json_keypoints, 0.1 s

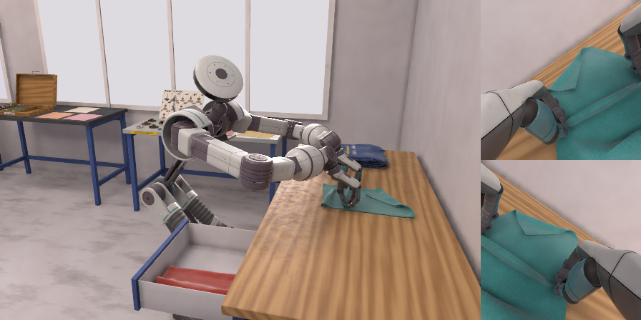R 806 25 823, 1 0 -100, 99 11 1, 0, tips 22 44 154, 30 63 155, 6 62 154. L 780 253 823, 1 0 -100, -99 -11 -1, 0, tips 22 -43 153, 31 -64 154, 7 -61 153. Base. Camera 1032 -1717 1587, -38 87 -31, 92 40 0
{"right": {"points": [804.8, 25.2, 942.6, 795.8, 24.1, 822.6, 815.7, 26.3, 822.7], "thumb": [21.6, 44.2, 153.5], "index": [29.8, 63.0, 154.8], "middle": [6.1, 62.5, 154.0]}, "left": {"points": [778.6, 252.9, 943.2, 770.0, 251.5, 823.1, 789.8, 253.7, 823.3], "thumb": [21.7, -43.4, 153.5], "index": [30.8, -64.0, 154.2], "middle": [7.2, -61.4, 153.3]}, "base": [0.0, 0.0, 0.000]}

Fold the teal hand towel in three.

{"right": {"points": [805.1, 25.1, 937.8, 795.6, 23.8, 817.8, 815.5, 26.0, 817.9], "thumb": [25.5, 80.8, 137.3], "index": [28.4, 39.1, 143.3], "middle": [6.6, 51.9, 148.0]}, "left": {"points": [779.4, 253.3, 939.1, 770.5, 252.1, 819.0, 790.4, 254.2, 819.2], "thumb": [26.0, -79.8, 138.1], "index": [28.7, -42.6, 143.9], "middle": [7.1, -52.6, 148.6]}}
